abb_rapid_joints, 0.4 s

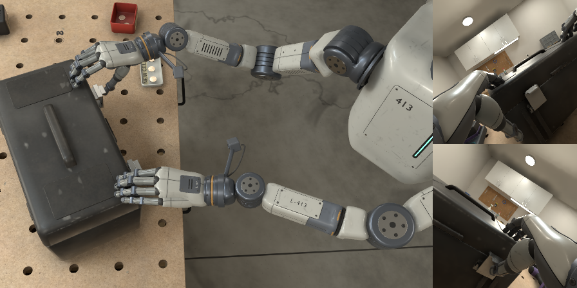R joints -10 39 54 91 68 -38 -31, 412 -605 1060, 66 -27 -70, 65 -26 72, 72, tips 15 2 126, 21 88 125, 4 89 125, -12 85 122, -28 85 109. L joints 70 -19 -89 52 -10 -20 89, 512 -336 1048, 39 -58 -71, -50 51 -70, 96, tips 15 12 123, 21 -105 124, 4 -107 125, -13 -107 122, -28 -104 102. Torso joints 628. Camera 775 -10 1908, -44 -28 -85, -65 76 9
T_ROB_R: MoveAbsJ [-9.7,38.7,53.8,91.4,67.8,-37.5,-31.3], vmax, fine, tool0;
T_ROB_R: g_MoveTo 71.6;
T_ROB_R: Set_thumb [15.0,1.9,125.9];
T_ROB_R: Set_index [20.9,88.3,125.2];
T_ROB_R: Set_middle [4.1,88.7,125.5];
T_ROB_R: Set_ring [-12.3,85.1,121.7];
T_ROB_R: Set_little [-27.6,85.4,109.3];
T_ROB_L: MoveAbsJ [70.1,-18.9,-88.8,51.7,-10.2,-20.0,88.5], vmax, fine, tool0;
T_ROB_L: g_MoveTo 96.0;
T_ROB_L: Set_thumb [15.0,12.4,123.0];
T_ROB_L: Set_index [21.2,-104.8,123.7];
T_ROB_L: Set_middle [4.0,-107.0,125.1];
T_ROB_L: Set_ring [-12.7,-106.6,121.7];
T_ROB_L: Set_little [-28.1,-104.4,102.2];
Set_torso [628.0];

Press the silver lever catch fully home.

T_ROB_R: MoveAbsJ [-9.0,39.5,53.1,90.6,67.3,-37.6,-30.8], vmax, fine, tool0;
T_ROB_R: g_MoveTo 68.2;
T_ROB_R: Set_thumb [14.9,3.2,125.8];
T_ROB_R: Set_index [20.9,85.9,125.3];
T_ROB_R: Set_middle [4.1,86.7,125.3];
T_ROB_R: Set_ring [-12.3,84.3,121.6];
T_ROB_R: Set_little [-27.6,84.7,109.3];
T_ROB_L: MoveAbsJ [69.7,-19.3,-89.3,50.3,-9.6,-19.2,88.4], vmax, fine, tool0;
T_ROB_L: g_MoveTo 88.3;
T_ROB_L: Set_thumb [15.0,12.0,123.1];
T_ROB_L: Set_index [20.7,-96.2,126.2];
T_ROB_L: Set_middle [4.0,-96.6,126.6];
T_ROB_L: Set_ring [-13.1,-103.8,122.3];
